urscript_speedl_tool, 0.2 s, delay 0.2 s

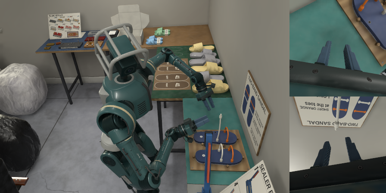R 253 882 943, 91 -39 13, 3 38 93, 36. L 338 993 1168, 37 81 -46, -78 0 -63, 30. Base. Camera 1088, -5 60 80, 100 9 0

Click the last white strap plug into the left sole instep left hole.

speedl(in_tool([0.016, 0.003, 0.026, 0.36, 0.01, 0.49]), a=5) # right
rq_move(172) # right
speedl(in_tool([0.000, 0.000, 0.000, 0.00, 0.00, 0.00]), a=5) # left
rq_move(185) # left
set_base([0.000, 0.000, 0.00])
